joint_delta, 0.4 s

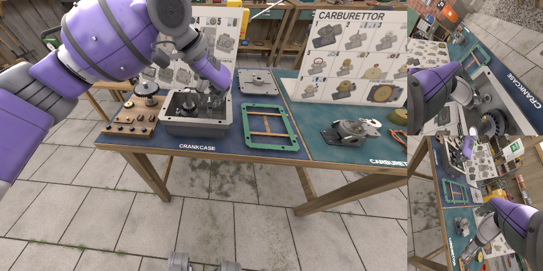R joints 80 137 -31 129 -47 46 137, 348 -385 242, 27 -32 -91, 76 65 0, 96, tips 15 -12 123, 21 106 124, 4 106 125, -13 107 122. L joints 112 33 -63 104 86 -82 -24, 511 35 105, 20 16 -97, -5 99 15, 6, tips 15 -32 124, 15 -61 126, 6 -44 65, -10 -39 61. Torso joints 341. Base. Camera 186 10 353, 63 8 -77, 13 -99 0

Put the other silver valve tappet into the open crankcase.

Rt500500500 L492502497502495505498494t501490497i502513496m500500501r500500500
